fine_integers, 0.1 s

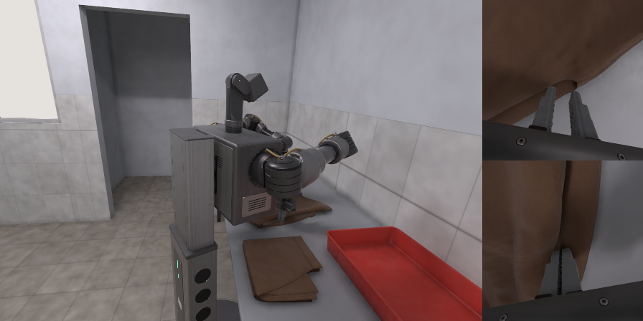R 358 29 17, -1 9 -100, 17 -98 -9, 2. L 490 234 61, -14 -3 -99, -79 61 9, 20. Base. Camera -361 -717 638, 50 81 -30, 85 -52 4
35823,2891,1682,-30355,-2640,55,186,49041,23387,6130,13248,-26972,-491,1983,0,0,0

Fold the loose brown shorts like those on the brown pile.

35833,2788,1524,-30388,-2636,72,54,48816,23521,6203,15091,-25628,-1012,1983,-8,0,0
